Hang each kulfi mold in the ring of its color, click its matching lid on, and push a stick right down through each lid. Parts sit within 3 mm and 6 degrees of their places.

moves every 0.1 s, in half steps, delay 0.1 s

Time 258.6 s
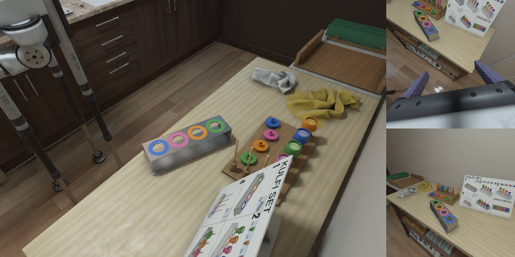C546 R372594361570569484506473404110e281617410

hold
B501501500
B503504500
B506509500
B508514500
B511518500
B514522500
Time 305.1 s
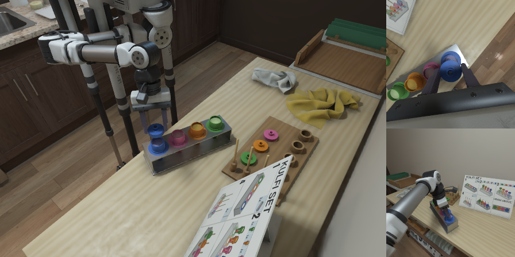C546 R471639386505596472401500484050e388596442

R502518480e504516490
R504524478e506518488
R502524482e502510494
R502522490e502508496
R500520496e502508498
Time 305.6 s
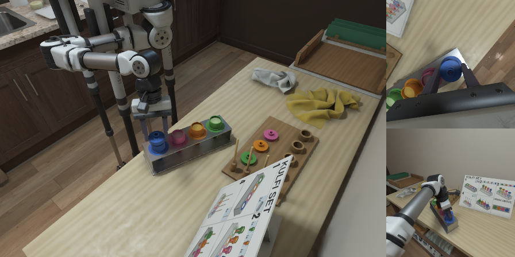C546 R471645382504596472401500484050e389600439

R500518500
R500518500
R500518498
R500520498
R500524496
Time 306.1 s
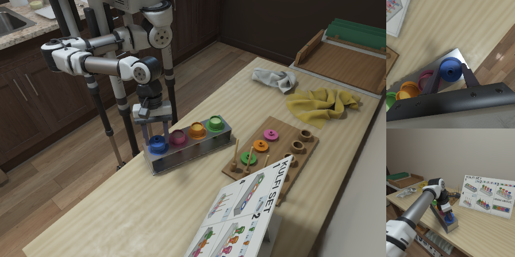C546 R471648382505596471401500484050e389602440

R500530496
R500530496
R500522496
R500508498
R500494500
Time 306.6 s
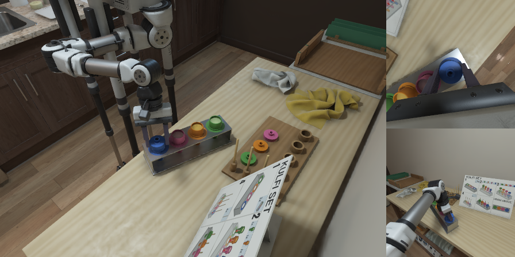C546 R471650382505596471401500483050e389603440

R500484502
R500476502
R500482502
R500492500
R500498500
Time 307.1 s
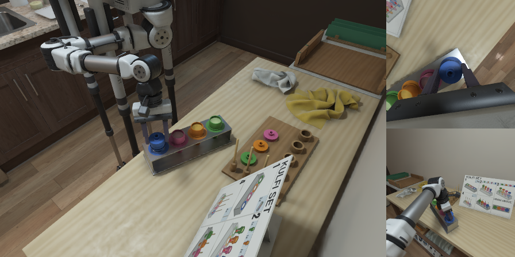C546 R471647382505596472401500484049e389601439

hold
R500502500
R500514500
R500526500500500500510
R500520500500500500507
R500508500
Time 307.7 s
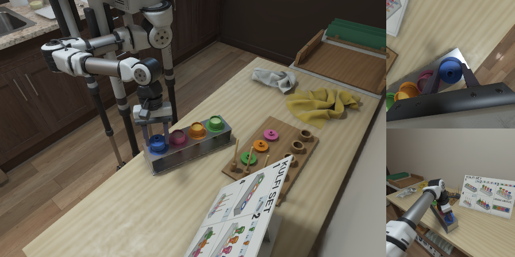C546 R471650382505596472401500484049e389603440

hold
R500496500
R502474500
R508446502
R528426504
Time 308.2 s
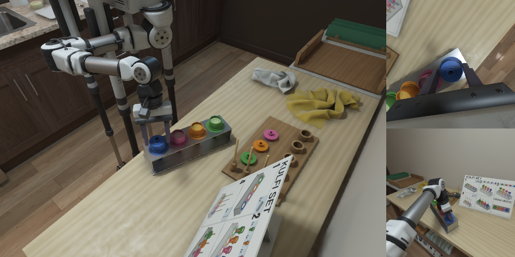C546 R472645382505596472401500484056e389600439

R552420505
R580440507
R600470509
R610500510
R612516510500500500503
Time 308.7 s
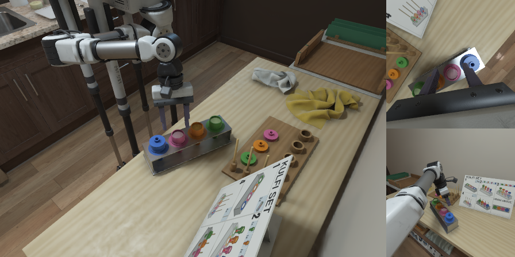C546 R493633383504596472401500484056e404589423

R610524512e589498431
R608526516498500498500
R608528520
R608528524
R606528528
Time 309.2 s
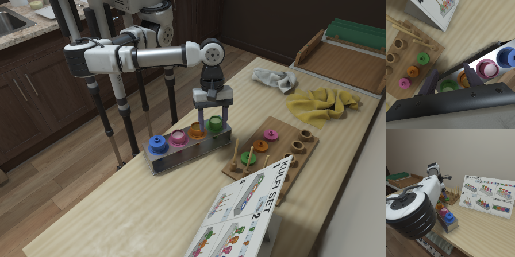C546 R521640388504596471401500484059e429588407

R605528534
R603526538
R601526545
R601528547
R599530549e608520488
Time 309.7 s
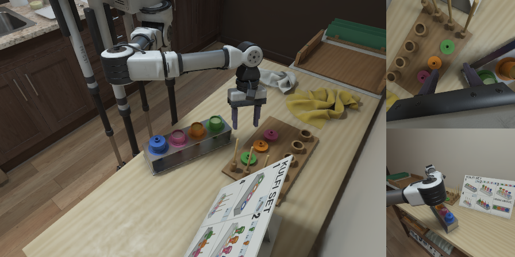C546 R548647398504596471401499484059e457589400

R597532549
R593534547
R575536539
R552534527
R526522514
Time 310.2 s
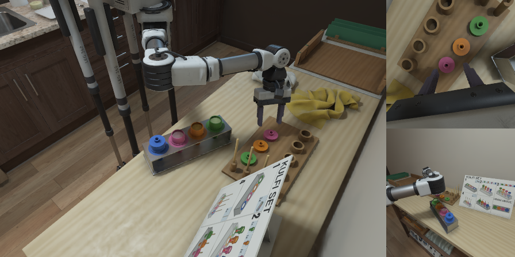C546 R569656408504596471401499484059e480594400

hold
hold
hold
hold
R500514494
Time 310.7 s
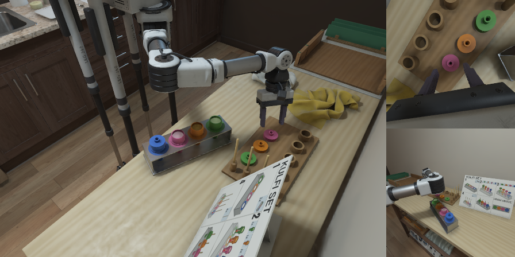C546 R570657409504595471401500484059e481595400

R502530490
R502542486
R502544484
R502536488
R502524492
